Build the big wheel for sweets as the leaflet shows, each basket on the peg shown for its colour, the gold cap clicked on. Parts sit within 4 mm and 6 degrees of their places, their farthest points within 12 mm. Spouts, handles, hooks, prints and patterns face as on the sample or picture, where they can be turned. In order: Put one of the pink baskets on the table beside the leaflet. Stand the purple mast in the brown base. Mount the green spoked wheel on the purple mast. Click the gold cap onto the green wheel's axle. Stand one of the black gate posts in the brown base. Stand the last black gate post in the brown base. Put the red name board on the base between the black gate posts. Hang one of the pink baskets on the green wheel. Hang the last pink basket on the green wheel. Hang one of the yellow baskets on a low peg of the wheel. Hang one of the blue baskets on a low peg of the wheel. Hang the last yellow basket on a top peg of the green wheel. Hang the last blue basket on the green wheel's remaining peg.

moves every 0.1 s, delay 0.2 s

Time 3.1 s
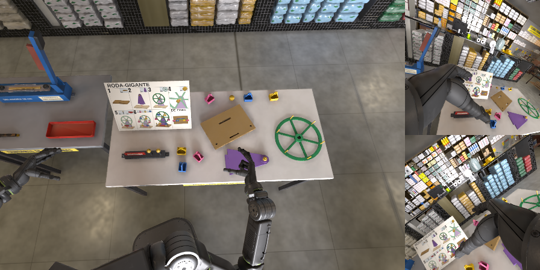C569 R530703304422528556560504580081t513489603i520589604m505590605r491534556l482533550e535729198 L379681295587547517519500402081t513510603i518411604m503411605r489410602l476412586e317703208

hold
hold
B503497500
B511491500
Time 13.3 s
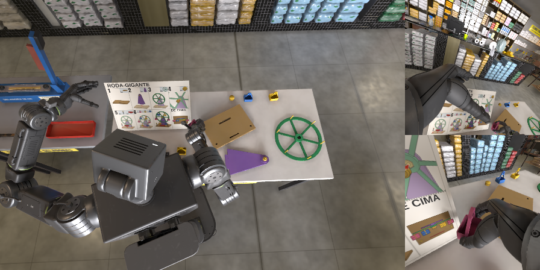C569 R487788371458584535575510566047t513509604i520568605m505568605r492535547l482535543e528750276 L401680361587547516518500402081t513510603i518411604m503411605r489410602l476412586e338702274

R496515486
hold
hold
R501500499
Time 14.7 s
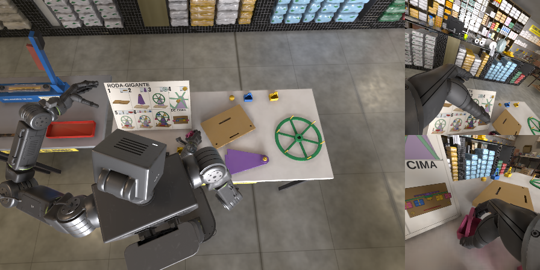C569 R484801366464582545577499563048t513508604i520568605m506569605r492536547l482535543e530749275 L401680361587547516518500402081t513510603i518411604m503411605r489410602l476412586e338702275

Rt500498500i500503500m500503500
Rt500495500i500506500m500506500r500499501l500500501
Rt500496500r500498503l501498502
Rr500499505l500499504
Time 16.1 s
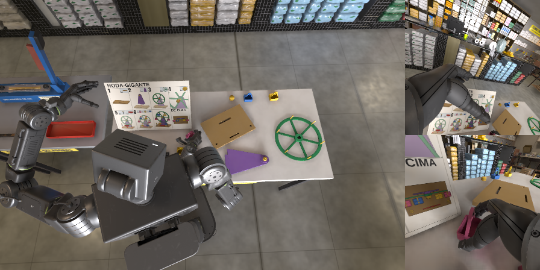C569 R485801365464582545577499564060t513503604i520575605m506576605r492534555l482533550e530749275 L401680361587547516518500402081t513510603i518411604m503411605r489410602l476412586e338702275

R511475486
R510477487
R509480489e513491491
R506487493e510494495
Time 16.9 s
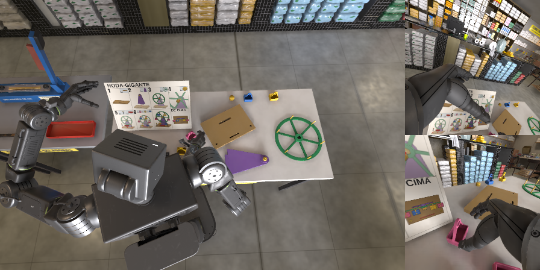C569 R489790360464582545577499564060t513503604i520575605m506576605r492534555l482533550e537744269 L401680361587547516518500402081t513510603i518411604m503411605r489410602l476412586e338702275

Rt500498500i499503500m499496499
Rt500494500i497507500m499481492
R501500499t500490500i495510500m499465474
Rt500489499i494510499m500468463
hold
Rm501495485
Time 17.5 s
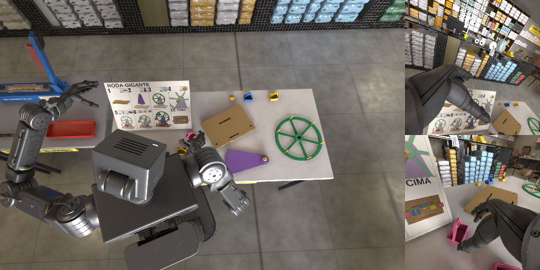C569 R489790360464582545577499564059t512495604i516585605m504547588r492534555l482533550e537744269 L401680361587547516518500402081t513510603i518411604m503411605r489410602l476412586e338702275

Rm501498494
Rm500500496
R501498499t500502500i499499500m500500497
R506492500500499499500t500503501i500496501
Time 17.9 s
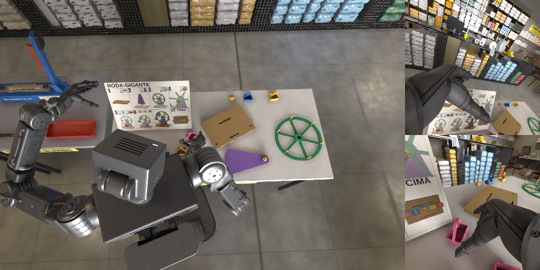C569 R489790360464582545577499563059t512490603i513587605m505536565r492534555l482533550e537744269 L401680361587547516518500402081t513510603i518411604m503411605r489410602l476412586e338702275

R512485502500498498500i500499500
R514480504500496498500
R513480505500496499500i500505499
R509485503500497499500
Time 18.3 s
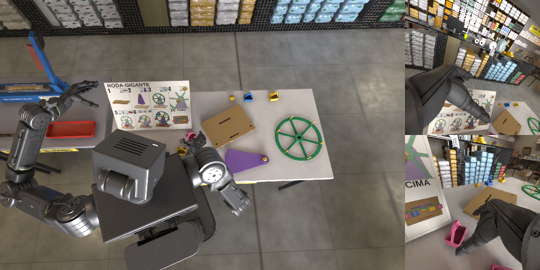C569 R492787360465582544576498565054t512492604i513581606m505536563r492534555l482533550e540743269 L401680361587547516518500402081t513510603i518411604m503411605r489410602l476412586e338702275

hold
hold
hold
hold
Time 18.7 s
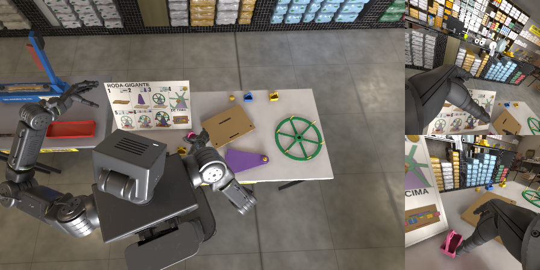C569 R494782361464583543574497567056t513493604i513586605m505536563r492534555l482533550e544741270 L401680361587547516518500402081t513510603i518411604m503411605r489410602l476412586e338702275

B499498500
B497492500
B494484500
B491475500
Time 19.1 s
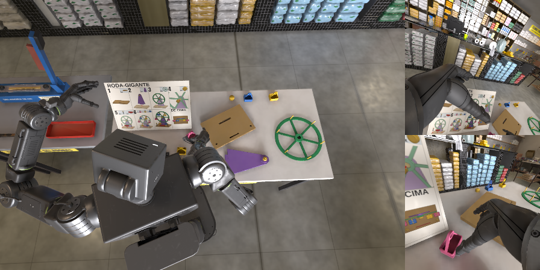C569 R495782361465583543574497567056t513493604i513586605m505536563r492534555l482533550e545741270 L401680361587546516518500402081t513510603i518411604m503411605r489410602l476412586e340702275

B488467500
B486459501
B484453501
B482448501
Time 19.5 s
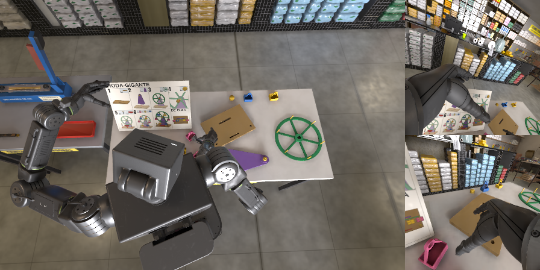C569 R510782362464583543574497567056t513493604i513586605m505536563r492534555l482533550e560741271 L417680361587547516518500402081t513510603i518411604m503411605r489410602l476412586e354702275

B480443500
B478439500
B477437501
B477436501
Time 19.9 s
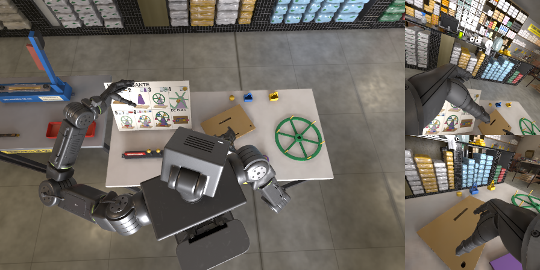C569 R536782363464583543574497567056t513493604i513586605m505536563r492534555l482533550e586741272 L442680362587546517519500402081t513510603i518411604m503411605r489410602l476412586e380702276

B477436501
B477436501
B478438501
B480442500
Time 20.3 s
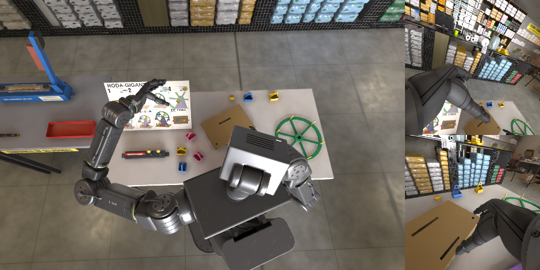C569 R567782364464583543574497568056t513493604i513586605m505536563r492534555l482533550e616741273 L473680363587547517519500402081t513510603i518411604m503411605r489410602l476412586e411702277

B481447500
B483452501
B485458501
B488465500
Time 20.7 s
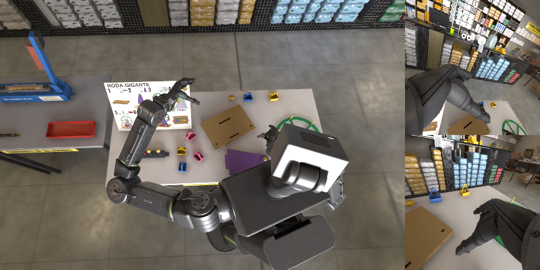C569 R592783365464583543574497568056t513493604i513586605m505536563r492534555l482533550e641741275 L499680365587547517519500402081t513510603i518411604m503411605r489410602l476412586e436702278

B490473500
B493481500
B496490500
hold
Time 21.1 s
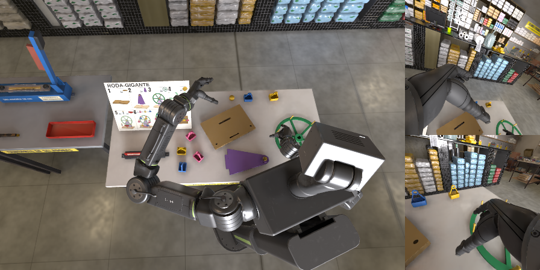C569 R606783366464583543574497568056t513493604i513586605m505536563r492534555l482533550e655741275 L512680365587547517519500402081t513510603i518411604m503411605r489410602l476412586e449702278

hold
hold
hold
hold
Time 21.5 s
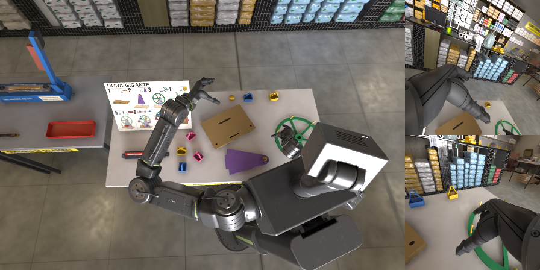C569 R605782366464583543574497568056t513493604i513586605m505536563r492534555l482533550e656741275 L511680365587546517519500402081t513510603i518411604m503411605r489410602l476412586e450702278

R499500497500495499500
R495501496500490496500
R491501494500484494500
R489501493500480493500
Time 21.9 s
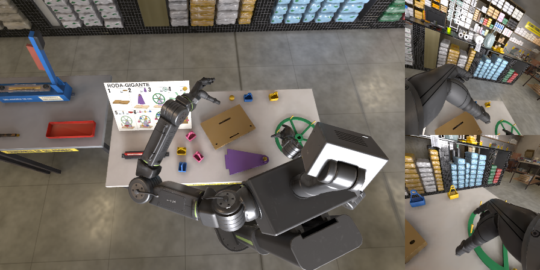C569 R605783365463583541570496571056t513493604i513586605m505536563r492534555l482533550e657741276 L512680365587547517519500402081t513510603i518411604m503411605r489410602l476412586e450702278

R488501492499478493500
R488502492499477493500e524488519
R489502492500477492500e524487522
R489502492500477492500
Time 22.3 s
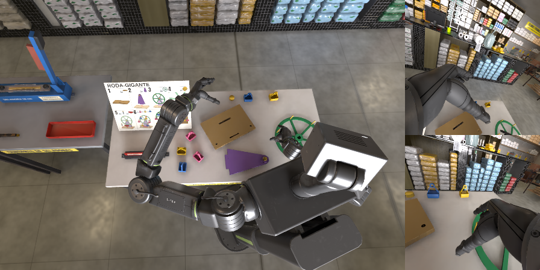C569 R601783363462587531550491586056t513493604i513586605m505536563r492534555l482533550e664737280 L512680365587547517519500402081t513510603i518411604m503411605r489410602l476412586e450702278

R489501491500477493500
R489501492500477493500
R488501491500477493500
R489501492501477493500
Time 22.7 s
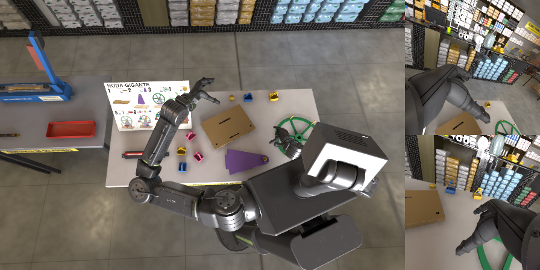C569 R597784360463590521524487596056t513493604i513586605m505536563r492534555l482533550e671733288 L512680365587547517519500402081t513510603i518411604m503411605r489410602l476412586e450702278

R489501492501477493500
R490502492501477493500
R490502491501477493500e513486530
R490501491501477494500
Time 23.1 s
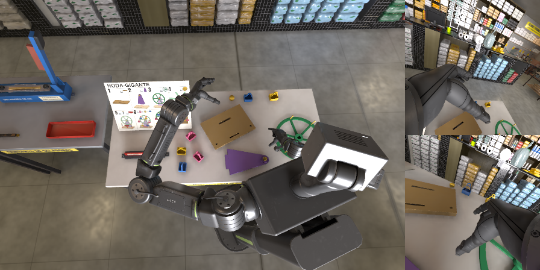C569 R593785357466593513496485599056t513493604i513586605m505536563r492534555l482533550e675729296 L512680365587547517519500402081t513510603i518411604m503411605r489410602l476412586e450702278

R491501491501476494500
R491501492501476494500
R491501492502477494500
R492501492502477494500
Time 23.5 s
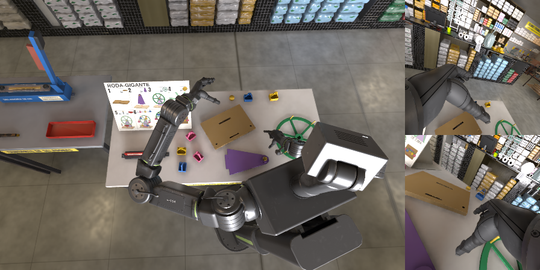C569 R590786354471596506468485594056t513493604i513586605m505536563r492534555l482533550e678725306 L512680365587547517519500402081t513510603i518411604m503411605r489410602l476412586e450702278

R492501492502477494500
R492501492502476494500
R492501492502476495500
R493501492502477495500
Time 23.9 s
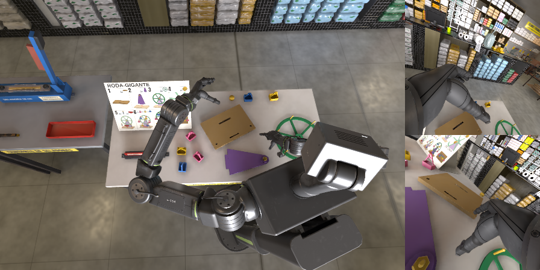C569 R587786351478597501443486581056t513493604i513586605m505536563r492534555l482533550e679721315 L512680365587547517519500402081t513510603i518411604m503411605r489410602l476412586e450702278

R493501492502477495500
R493501491503477496500
R494501492503476496500
R495501491503476496500
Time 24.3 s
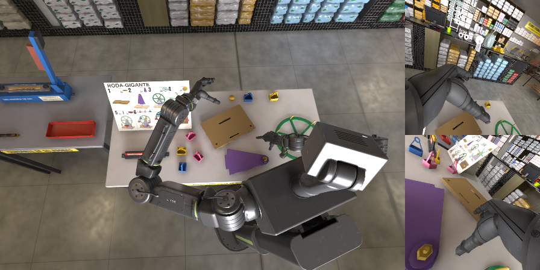C569 R585787348483599499422488562056t513493604i513586605m505536563r492534555l482533550e679718323 L512680365587547517519500402081t513510603i518411604m503411605r489410602l476412586e450702278

R495501492503476496500
R495500492503477497500
R495500492503477497500
R496501492503476497500
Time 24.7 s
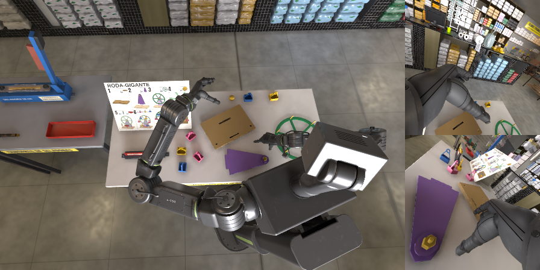C569 R583788346488599499408489537056t513493604i513586605m505536563r492534555l482533550e677715330 L512680365587547517519500402081t513510603i518411604m503411605r489410602l476412586e450702278

R496501492503476497500
R497501492503476498500
R497500491503476498500
R497500491504476498500
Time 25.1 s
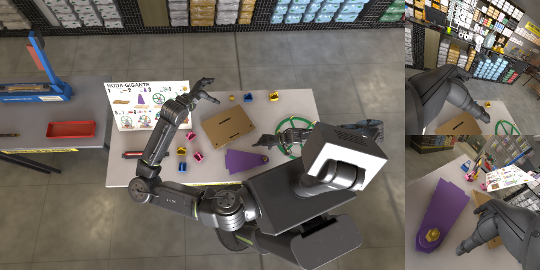C569 R581788343492600500401492509056t513493604i513586605m505536563r492534555l482533550e674712337 L512680365587547517519500402081t513510603i518411604m503411605r489410602l476412586e450702278

R498500492504476499500
R499501492503476499500
R499501492503476499500
R499500492503476500500
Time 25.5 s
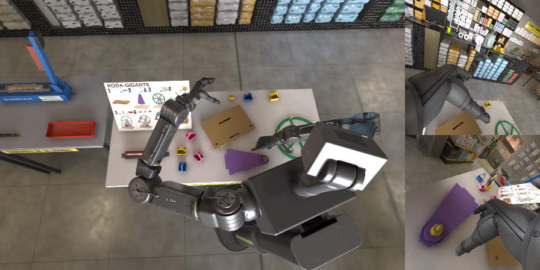C569 R581788341493600502402494481056t513493604i513586605m505536563r492534555l482533550e671709344 L512680365587547517519500402081t513510603i518411604m503411605r489410602l476412586e450702278

R499500492504476500500e487493518
R500500493504476500500
R500500493503476501500
R501500493503476501500
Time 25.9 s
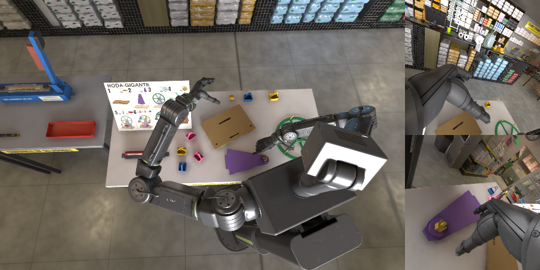C569 R581789338492600505411495454056t513493604i513586605m505536563r492534555l482533550e666707350 L512680365587547517519500402081t513510603i518411604m503411605r489410602l476412586e450702278

R501500493503476501500
R502500493503476501500
R502500492503476502500
R503500493503476502500
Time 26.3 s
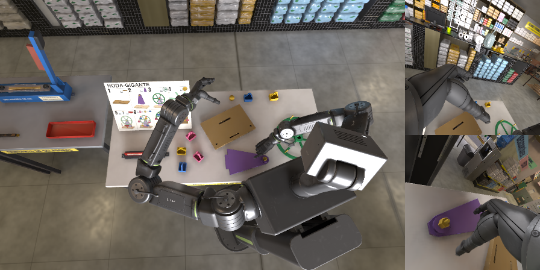C569 R581789336489599506428496431056t513493604i513586605m505536563r492534555l482533550e663707353 L512680365587547517519500402081t513510603i518411604m503411605r489410602l476412586e450702278

R503500493503476503500
R504501494503476503500
R504501494503476503500
R505500494502476503500
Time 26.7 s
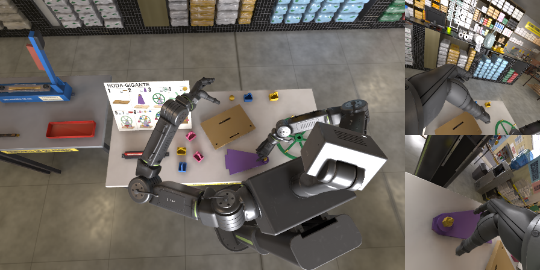C569 R582789334485599506450497413056t513493604i513586605m505536563r492534555l482533550e660707355 L512680365587547517519500402081t513510603i518411604m503411605r489410602l476412586e450702278

R505500494502476503500
R506500494502476503500
R506500494502477503500
R506499495502477504500e491499506
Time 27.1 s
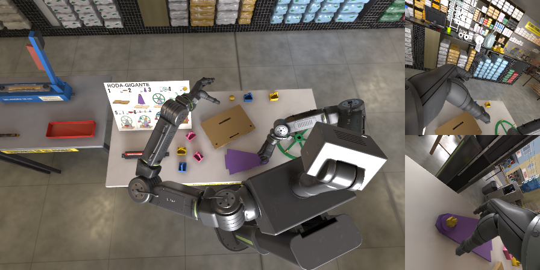C569 R583789332479598503477498403056t513493604i513586605m505536563r492534555l482533550e658708356 L512680365587547517519500402081t513510603i518411604m503411605r489410602l476412586e450702278

R506499496501480504500e492498506
R505500496501483503500
hold
R502500498
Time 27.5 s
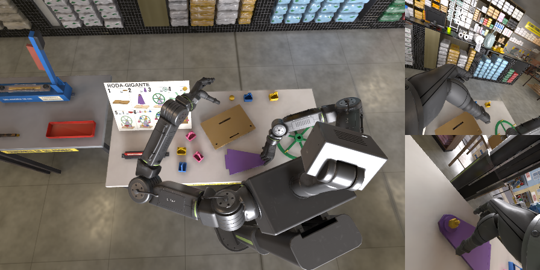C569 R585789331475597499502499400056t513493604i513586605m505536563r492534555l482533550e655708358 L512680365587547517519500402081t513510603i518411604m503411605r489410602l476412586e450702278

hold
hold
hold
R498510499500499500500
R495521498
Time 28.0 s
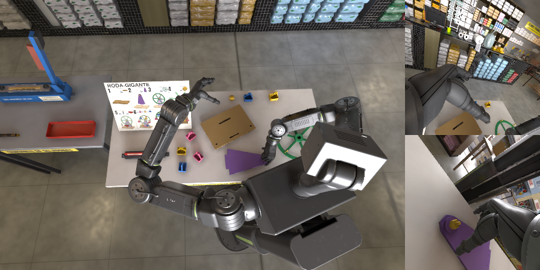C569 R585789331474597498506500400056t513493604i513586605m505536563r492534555l482533550e655708358 L512680365587547517519500402081t513510603i518411604m503411605r489410602l476412586e450702278

R494529498
R493530498
R494527498
R494523498501500500500
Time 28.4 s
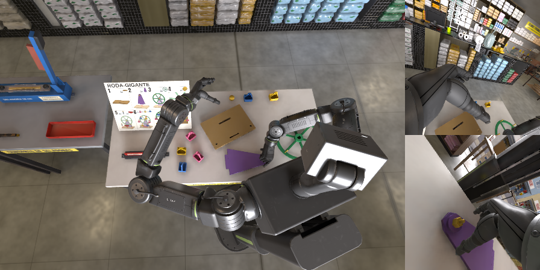C569 R584796330474597498507499400056t513493604i513586605m505536563r492534555l482533550e650713358 L512680365587547517519500402081t513510603i518411604m503411605r489410602l476412586e450702278

R496514499
R498507499
hold
hold
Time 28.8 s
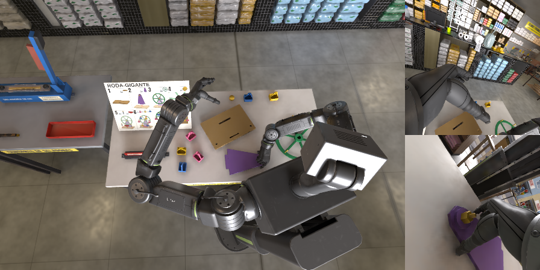C569 R582804330475597498507500400056t513493604i513586605m505536563r492534555l482533550e647716357 L512680365587547517519500402081t513510603i518411604m503411605r489410602l476412586e450702278

hold
Rt500506500i500493500
Rt500512500i500487500
Rt500512500i500486500
Rt501512500i501485501
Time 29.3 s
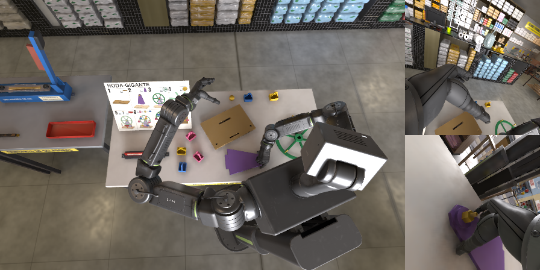C569 R582804330474597498507500400050t512497604i512582605m505536563r492534555l482533550e647716357 L512680365587547517519500402081t513510603i518411604m503411605r489410602l476412586e450702278

Rt501504501i501493501
Rt501514501i501484501m500500498r500500498l500500499
Rt502523500i502475499m500500497l500500498
Rt502527498i502472498r500500497
Rm500500497l500500498
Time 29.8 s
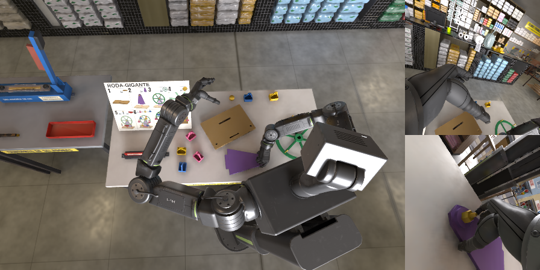C569 R582803330474597498507500400044t512501605i512577605m505537561r492534554l482533549e647716357 L512680365587547517519500402081t513510603i518411604m503411605r489410602l476412586e450702278

Rr500500498l501500498
Rm500500497r500500498
Rr500500498l500500498
hold
Rm500500498r499500498l500500498
R500499499
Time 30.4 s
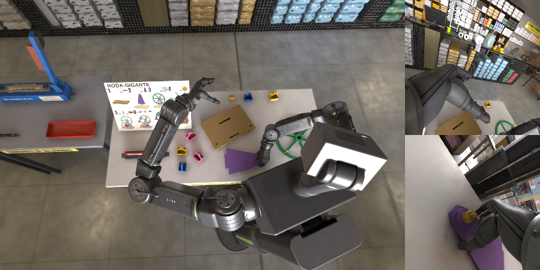C569 R582803330474597498507500400042t512502605i512576605m505537556r492534550l482533545e647716357 L512680365587547517519500402081t513510603i518411604m503411605r489410602l476412586e450702278

R499489499
R497477499m500500498r500501498l500501499
R494465499500500499500e504483508
R492459498e502481509
R490456498t501526498m500501499r500501499l500501499e502481509
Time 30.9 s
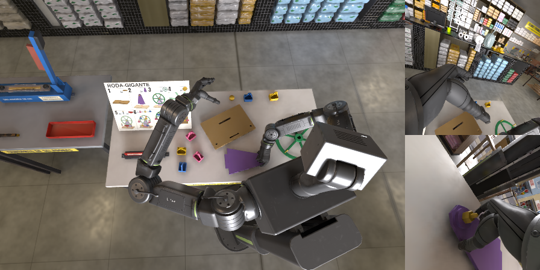C569 R581799330475597499507500400042t512502605i512576605m505537554r492534548l482534544e649713359 L512680365587547517519500402081t513510603i518411604m503411605r489410602l476412586e450702278

R490457498e502482508
R492460499
R496464499
R499476499t499526498r500501500
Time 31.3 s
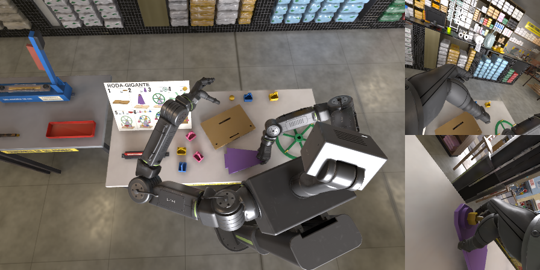C569 R578784330475597499507500400043t513502605i512576605m505538553r492535547l482535543e649707361 L512680365587547517519500402081t513510603i518411604m503411605r489410602l476412586e450702278

hold
R500496499
hold
R500499499
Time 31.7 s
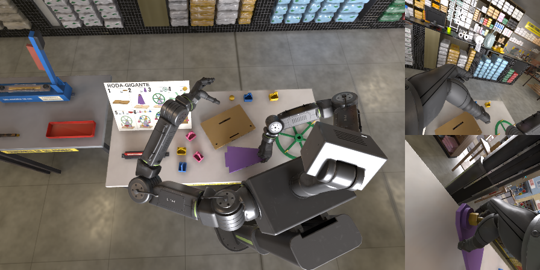C569 R577777330476597498507500400043t512502605i512576605m505538553r492536547l482535543e650705362 L512680365587547517519500402081t513510603i518411604m503411605r489410602l476412586e450702278

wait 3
R500500499500500501500
hold
hold
R500499499
hold
hold
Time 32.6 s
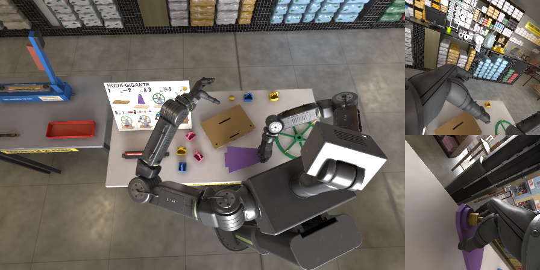C569 R577777329475597498507500400043t512502605i512576605m505538553r492536547l482535543e650705362 L512680365587547517519500402081t513510603i518411604m503411605r489410602l476412586e450702278

R499495504500505500500t500538493i504462492
R497490510499511499500t501547489i505454487
R496485516498517499500t502548488i505453486
R495482520497521499500t504547488
R495480522497523499500t507547488i502452485
R495480523497523499500
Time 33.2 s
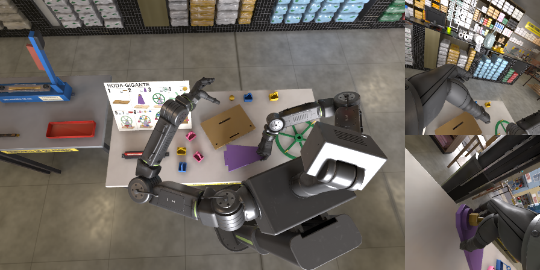C569 R576774333476597500493498400041t508504604i516576605m505538553r492536547l482535543e654702361 L512680365587547517519500402081t513510603i518411604m503411605r489410602l476412586e450702278

R494480523497523499500t508545488
R494480523497524499500e510486498
R495480522497524499500e509486498
R495480522497524499500e509488497
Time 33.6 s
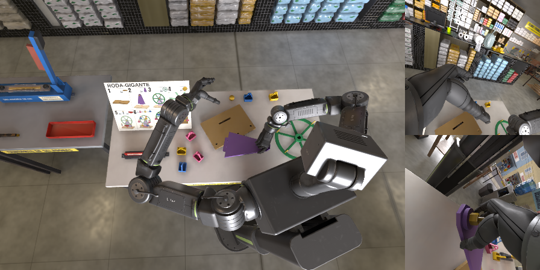C569 R574767342478598503466495406041t511504605i514577605m505538553r492536547l482535543e658699360 L512680365587547517519500402081t513510603i518411604m503411605r489410602l476412586e450702278

R496481522497523500500
R497482522497523500500
R499484522497524500500
R500486522496524501500
